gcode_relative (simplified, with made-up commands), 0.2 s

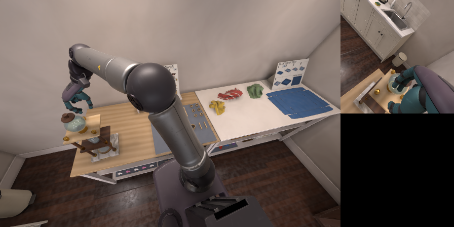R 456 399 512, -1 -1 -100, -18 98 -1, 29, tips 15 25 125, 24 69 126, 6 69 125, -10 40 66, -21 39 60. Base. Camera 12 132 919, 57 -19 -80, -32 -95 0

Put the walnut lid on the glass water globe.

M2
